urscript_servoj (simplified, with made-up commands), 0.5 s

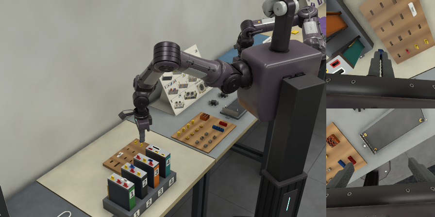R joints 111 36 -115 104 -74 14 156, 475 -159 238, 0 0 -100, 0 -100 0, 110. L joints 6 121 -48 117 -41 12 6, 276 513 164, 0 0 -100, 98 -18 0, 3. Torso joints 847. Base. Camera -1051 1032 1221, 77 -36 -53, -42 -91 0
right: servoj([1.9460, 0.6296, -2.0091, 1.8131, -1.2949, 0.2413, 2.7213])
right: rq_move(0)
left: servoj([0.1096, 2.1180, -0.8379, 2.0361, -0.7237, 0.2140, 0.1124])
left: rq_move(248)
set_torso([0.847])
set_base([0.000, 0.000, 0.0000])

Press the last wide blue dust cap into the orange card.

right: servoj([1.9452, 0.6267, -2.0091, 1.8096, -1.2947, 0.2420, 2.7208])
left: servoj([0.2173, 2.4743, -1.2290, 2.2148, -0.4406, 0.3195, -0.6335])
left: rq_move(255)
set_base([0.000, 0.000, -0.0001])
